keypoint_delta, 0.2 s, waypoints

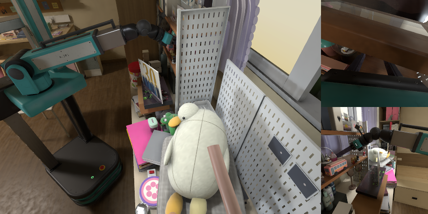R 129 384 951, 82 47 33, 38 -2 -92, 68. Camera 1565, -3 66 75, 100 4 0

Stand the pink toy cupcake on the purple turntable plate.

R505499498491501507498505510
